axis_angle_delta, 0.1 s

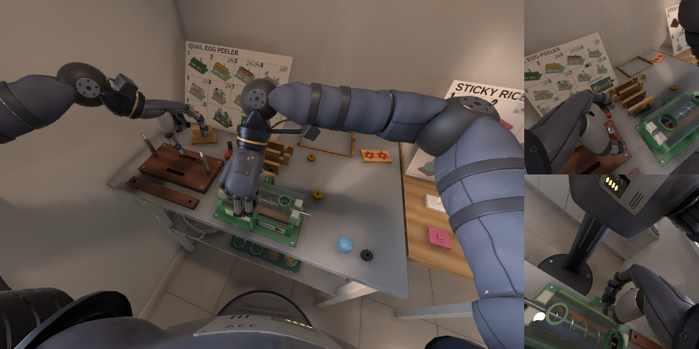R 340 58 149, 0 0 -100, -97 25 0, 19, tips 16 29 124, 24 63 125, 7 63 125, -10 42 56, -22 41 51. L 483 228 193, -17 -39 -91, -91 42 0, 64, tips 15 -7 124, 24 -86 125, 7 -86 126, -10 -40 66, -22 -39 59. Base. Head 6 52. Camera 125 8 542, 61 7 -79, 11 -99 0

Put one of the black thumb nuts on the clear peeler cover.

right position: 0.0 0.0 -1.5; gripper: 0.5; thumb: 0.1 1.4 -0.4; index: -0.1 -0.8 -0.2; middle: 0.0 -0.8 -0.3; ring: 0.0 0.0 0.0; little: 0.1 -0.1 0.1
left position: 0.0 0.0 0.0; gripper: 6.5; thumb: -0.1 0.0 0.0; index: 0.0 0.0 0.0; middle: 0.0 0.0 0.0; ring: 0.0 -0.1 -0.1; little: 0.0 0.0 0.0
base: 0.0 0.0 0.0
